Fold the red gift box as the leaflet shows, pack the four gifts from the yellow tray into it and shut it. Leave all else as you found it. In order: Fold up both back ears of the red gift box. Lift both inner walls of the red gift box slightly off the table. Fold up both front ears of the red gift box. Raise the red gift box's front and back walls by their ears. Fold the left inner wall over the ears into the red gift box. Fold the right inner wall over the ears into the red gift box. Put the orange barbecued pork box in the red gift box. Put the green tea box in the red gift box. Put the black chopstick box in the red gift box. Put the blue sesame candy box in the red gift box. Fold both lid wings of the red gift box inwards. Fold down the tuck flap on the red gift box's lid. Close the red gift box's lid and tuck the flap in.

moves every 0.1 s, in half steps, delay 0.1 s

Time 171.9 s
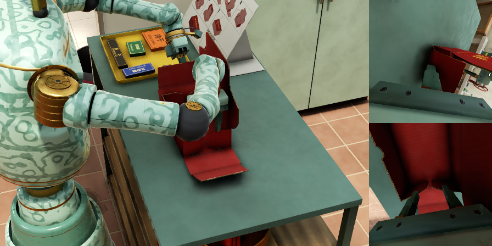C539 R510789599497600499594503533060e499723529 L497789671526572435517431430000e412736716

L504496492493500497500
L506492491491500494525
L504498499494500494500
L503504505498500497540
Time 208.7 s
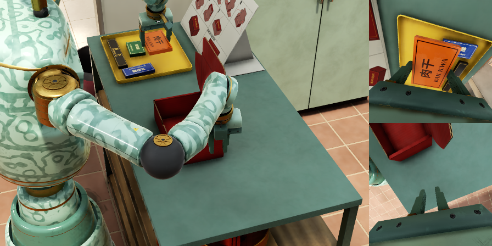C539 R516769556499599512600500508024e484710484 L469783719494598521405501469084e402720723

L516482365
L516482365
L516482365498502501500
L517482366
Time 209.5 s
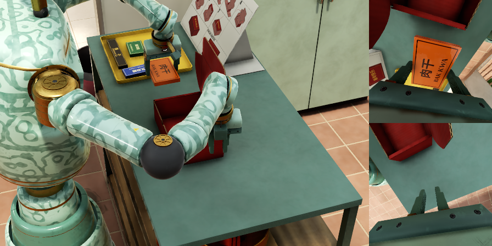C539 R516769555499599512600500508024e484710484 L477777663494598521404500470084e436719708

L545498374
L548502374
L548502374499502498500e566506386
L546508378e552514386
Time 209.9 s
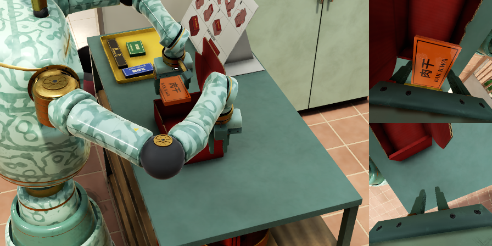C539 R516769555499599512600500508024e484710484 L487777636494598520404500471084e454717687

L534532407e530532408
L522560442
L509590474
L504602492
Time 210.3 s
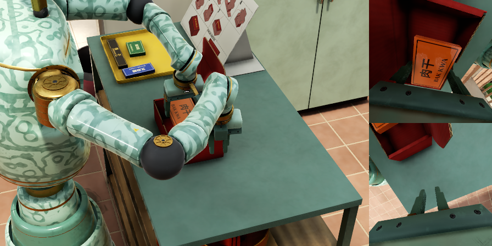C539 R516769555499599512600500508024e484710484 L494784617494598521404500472084e461723667

L500592500
L498572501
L498540501
L499514503500500500510
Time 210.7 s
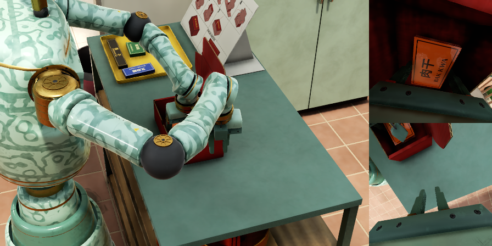C539 R516769555499599512600500508024e484710484 L495803615494598520404500472084e458736663

hold
hold
hold
hold
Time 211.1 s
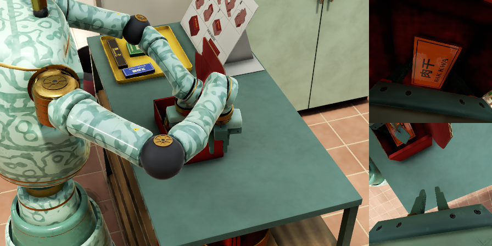C539 R516769555499599512600500508024e484710484 L495805616494598521404500472094e458737663

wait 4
L498500501
hold
hold
hold
L500452500
L498406501
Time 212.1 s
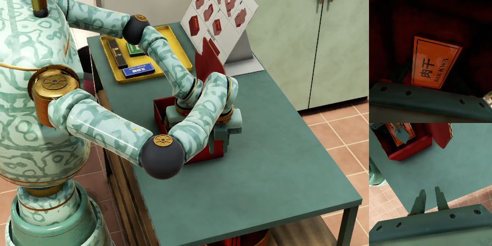C539 R516770555499599512600500508024e484710484 L494804616494598520404500472094e458737663

L498386501
L496394508
L484420537498500501500
L468450572496500501500
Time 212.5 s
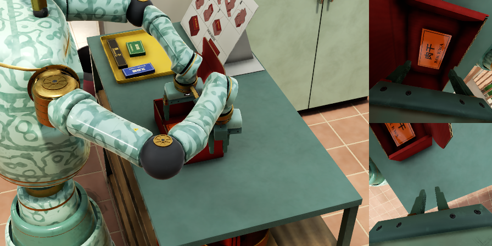C539 R516769555499599512600500508024e484710484 L494782617495598520404501472094e461723667

L458476603494502499500e455492609
L451488617494502499500e436506617
L448496621496502501500e423508616
L450498623496502501500e411506608
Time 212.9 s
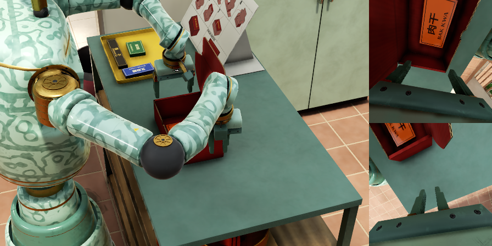C539 R516769555499599512600500508024e484710484 L485777639496599516404501473094e452720689

L448502624496502501500e399508601
L448502624494502499500
L448506624494500499500
L451510624496500501496
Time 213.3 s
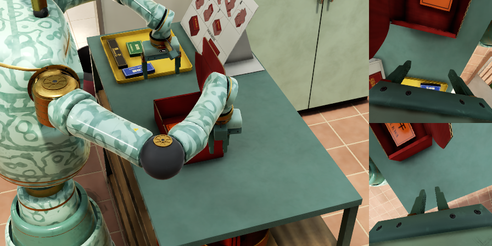C539 R516769555499599512600500508024e484710484 L475778664498599511403501474094e432722710

L451514621496502501500
L451514621497502499497
L451514621496502498500
L452516623496500498496
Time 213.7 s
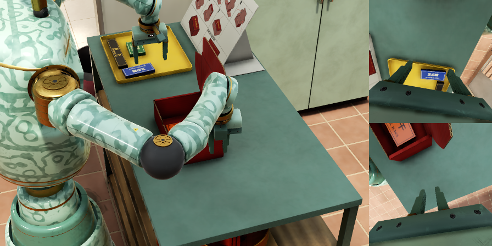C539 R516769555499599512600500508024e484710484 L465781690498600508403500475087e407721722

L452516623496500498500
L451514621496502498497
L451514621497502499500
L452514623497502499497
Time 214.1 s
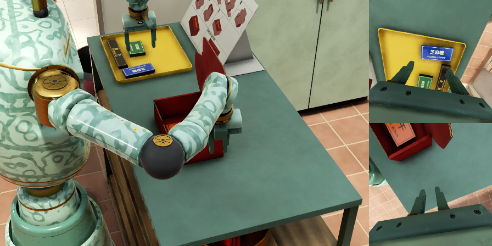C539 R516769555499599512600500508024e484710484 L454784716499600504403500476080e386717725

L454516622494502499500
L456514614496502498497
L470508570
L488502525
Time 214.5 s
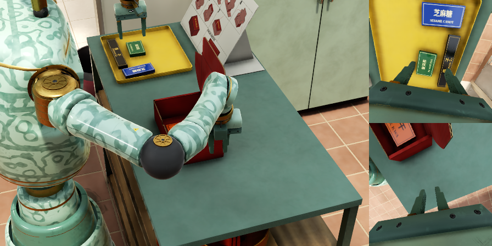C539 R516769555499599512600500508024e484710484 L445787741500600500403500477074e377714725

L500500500500500500500
hold
hold
hold
